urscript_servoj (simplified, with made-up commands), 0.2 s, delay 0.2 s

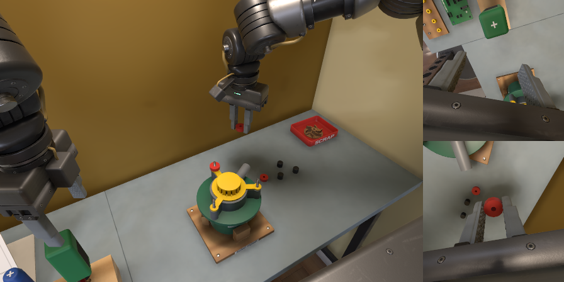R joints 132 -2 -128 85 -53 45 -128, 549 -46 1014, 1 0 -100, 82 57 1, 25. L joints 157 45 -129 123 -80 44 40, 386 346 1093, 0 0 -100, 90 -43 0, 74. Torso joints 628. Camera 70 231 1432, 71 -29 -65, -41 -91 -4
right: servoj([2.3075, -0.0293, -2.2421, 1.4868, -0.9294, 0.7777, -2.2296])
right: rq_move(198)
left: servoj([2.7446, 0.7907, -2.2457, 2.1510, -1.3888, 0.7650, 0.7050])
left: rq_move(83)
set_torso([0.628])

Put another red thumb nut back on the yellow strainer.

right: servoj([2.4460, 0.0013, -2.1431, 1.8501, -0.7782, 0.6951, -2.6282])
right: rq_move(255)
left: servoj([2.7456, 0.7916, -2.2454, 2.1521, -1.3889, 0.7646, 0.7055])
